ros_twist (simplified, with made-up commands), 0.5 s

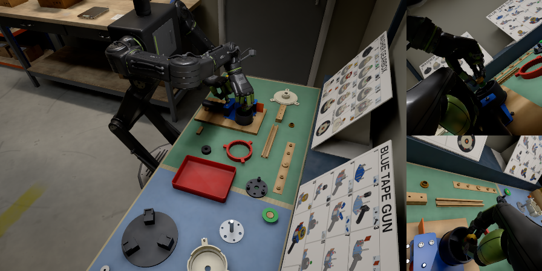R 479 -68 103, 1 0 -100, 76 -65 1, 15, tips 21 32 124, 24 61 124, 5 62 125, -10 43 56, -22 42 51. L 393 -36 80, 63 -20 -75, -72 20 -66, 0, tips 21 -44 80, 18 -45 123, 6 -44 74, -10 -40 66, -22 -38 60. Base. Camera 711 -921 799, -33 63 -70, 92 40 -7

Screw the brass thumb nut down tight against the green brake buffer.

right_twist: {linear: {x: 0.000, y: 0.001, z: 0.000}, angular: {x: 0.00, y: 0.00, z: -0.43}}
right_gripper: {position: 0.000}
right_thumb: {thumb_x: -0.012, thumb_y: -0.004, thumb_z: 0.004}
right_index: {index_x: 0.000, index_y: 0.000, index_z: 0.000}
right_middle: {middle_x: 0.000, middle_y: -0.003, middle_z: -0.002}
right_ring: {ring_x: 0.000, ring_y: 0.000, ring_z: 0.000}
right_little: {little_x: 0.000, little_y: 0.000, little_z: 0.000}
left_twist: {linear: {x: 0.001, y: 0.001, z: 0.000}, angular: {x: 0.00, y: 0.00, z: 0.00}}
left_gripper: {position: 0.000}
left_thumb: {thumb_x: 0.000, thumb_y: 0.000, thumb_z: 0.000}
left_index: {index_x: 0.000, index_y: 0.000, index_z: 0.000}
left_middle: {middle_x: 0.000, middle_y: 0.000, middle_z: 0.000}
left_ring: {ring_x: 0.000, ring_y: 0.000, ring_z: 0.000}
left_little: {little_x: 0.000, little_y: 0.000, little_z: 0.000}
cmd_vel: {linear: {x: 0.000, y: 0.000}, angular: {z: 0.000}}
